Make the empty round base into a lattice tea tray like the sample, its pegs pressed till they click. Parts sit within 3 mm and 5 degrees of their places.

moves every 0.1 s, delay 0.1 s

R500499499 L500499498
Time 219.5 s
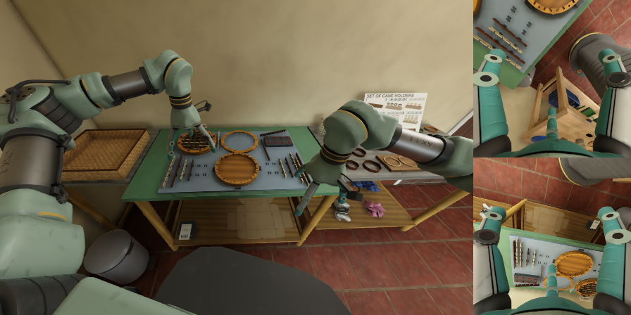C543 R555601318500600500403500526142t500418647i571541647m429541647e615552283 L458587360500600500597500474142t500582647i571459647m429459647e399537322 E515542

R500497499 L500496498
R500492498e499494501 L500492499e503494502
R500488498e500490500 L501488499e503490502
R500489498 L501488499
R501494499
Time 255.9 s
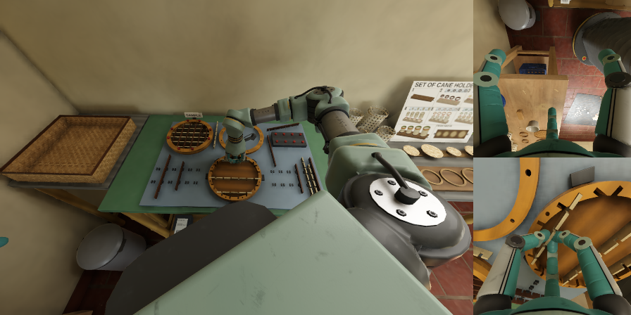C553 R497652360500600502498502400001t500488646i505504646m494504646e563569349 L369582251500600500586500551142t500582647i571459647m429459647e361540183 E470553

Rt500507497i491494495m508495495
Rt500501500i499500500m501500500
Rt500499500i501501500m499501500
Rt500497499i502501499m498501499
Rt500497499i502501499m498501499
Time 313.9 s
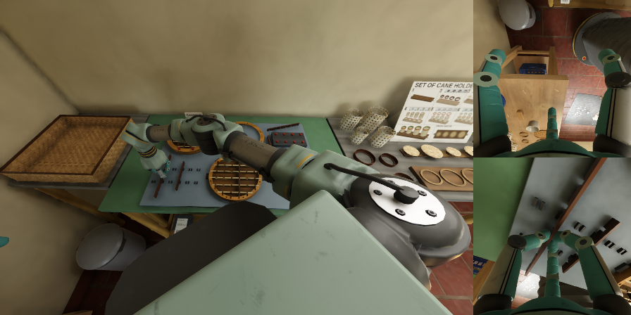C553 R416652342500600500600500497001t500489647i506504646m495504646e483575326 L370582252500600500586500551142t500582647i571459647m429459647e362540184 E470553

R532470499500500501500
R550478498
R568487498500500501500e569498542
R578493497500500502500
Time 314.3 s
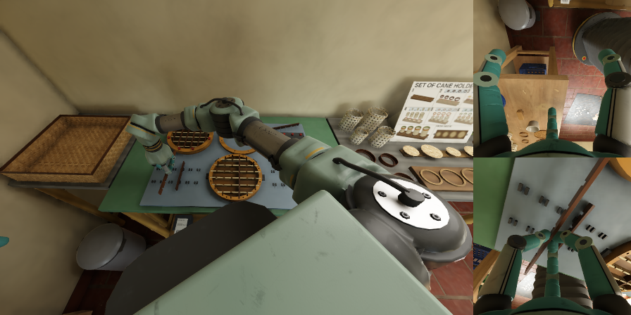C553 R427643342499600500600501497001t500489647i506505645m495504646e494570336 L370582252500600500586500551142t500582647i571459647m429459647e362540184 E470553

R582497497
R583499497
R583499497499499501500
R584500497499499501500
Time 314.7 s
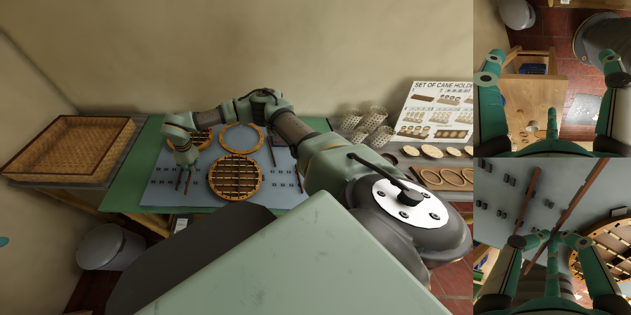C553 R453642341497600501600503497001t500489647i506505645m495504646e521570348 L369582251500600500586500551142t500582647i571459647m429459647e361540183 E470553

R584500497
R581500497499500501500
R572502497
R559504498500500501500
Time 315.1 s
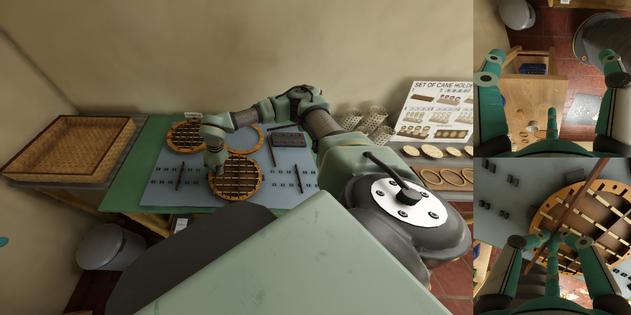C553 R481643341495600500600505498001t500489647i506505645m495504646e548569351 L369582251500600500586500551142t500582647i571459647m429459647e361540183 E470553

R540508498
R522509499
R509507499
hold
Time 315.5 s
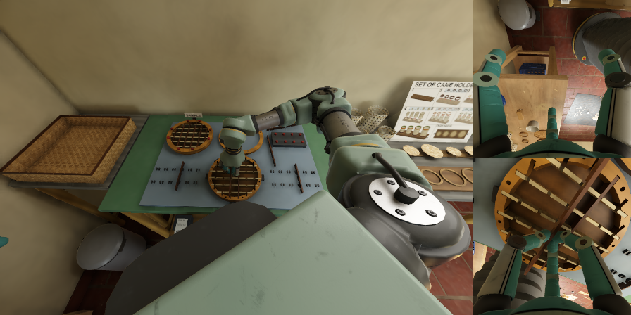C553 R493645340494600501600506498001t500489647i506505645m495504646e564569348 L369582252500600500586500551142t500582647i571459647m429459647e361540184 E470553

hold
hold
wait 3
R500499500
hold
